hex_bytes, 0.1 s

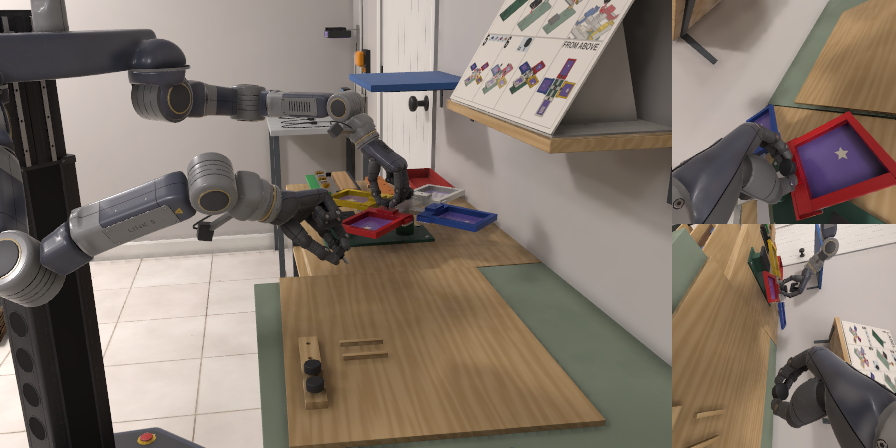R -7 360 980, 69 72 -10, 33 -19 92, 18, tips 15 29 124, 24 62 126, 7 63 125, -10 43 56, -22 42 51. L 108 409 1440, -1 100 0, -87 0 48, 19, tips 16 -29 124, 23 -63 125, 7 -62 125, -10 -41 58, -21 -40 53. Base. Camera 517, -1 31 95, 100 2 0

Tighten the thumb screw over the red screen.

800800800800800800F668008008008008008008008008008008008008008008007F37F87FD7EC8029F3F6B8027E78008008008007F480D8007F47F77FA800800800800800800
